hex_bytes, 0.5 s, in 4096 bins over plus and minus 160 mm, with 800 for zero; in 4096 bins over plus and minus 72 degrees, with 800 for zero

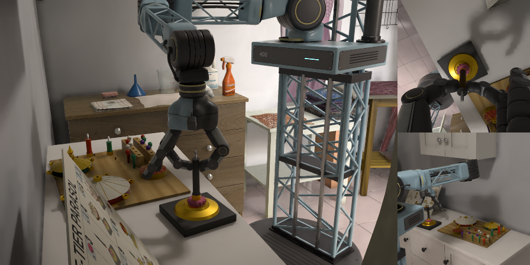R -16 356 847, 0 100 -1, -100 1 7, 11, tips 0 -21 158, 30 108 170, 0 14 158, -30 95 176. Base. Camera 1283, -1 30 95, 100 2 0

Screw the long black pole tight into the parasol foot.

7ED7FE7FF8007FDADBFFF800800800800800800800800800800800800800800800
